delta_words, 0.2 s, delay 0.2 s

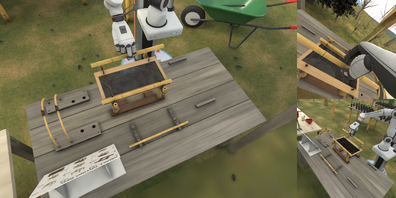R -67 859 788, 2 100 -5, 39 -6 -92, 17, tips 22 47 176, 33 86 178, 9 86 178, -15 61 79, -31 60 72. Base. Camera 1189, 5 87 49, 100 -6 0

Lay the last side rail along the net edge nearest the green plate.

R left 25 down 67 away 40 tipright 1 close 15t502524492i498488496m499487495r500501500l501500500
